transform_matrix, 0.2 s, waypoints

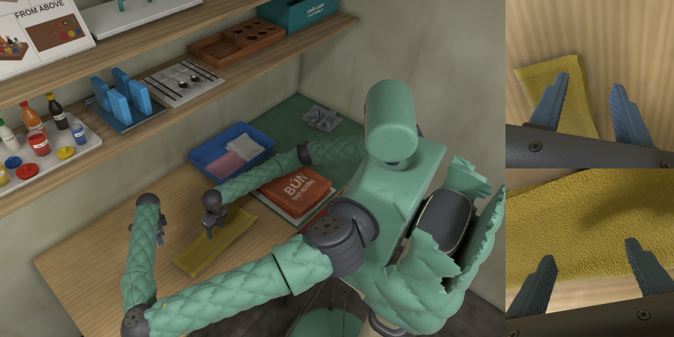R 647 122 71, -1 1 -100, -7 -100 -1, 68. L 759 337 169, -2 0 -100, 88 -47 -2, 42. Base. Camera -70 809 1440, 42 -57 -71, -80 -60 0
right matrix: 0.997 -0.071 -0.009 0.647 -0.070 -0.997 0.008 0.122 -0.009 -0.007 -1.000 0.071; gripper: 0.068
left matrix: 0.474 0.880 -0.022 0.759 0.880 -0.475 -0.004 0.337 -0.015 -0.018 -1.000 0.169; gripper: 0.042
base: 0.000 0.000 0.000

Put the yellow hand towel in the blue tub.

right matrix: 0.996 -0.088 -0.002 0.647 -0.088 -0.996 -0.005 0.124 -0.002 0.005 -1.000 0.064
left matrix: 0.491 0.871 0.000 0.761 0.871 -0.491 -0.007 0.337 -0.006 0.004 -1.000 0.172; gripper: 0.040
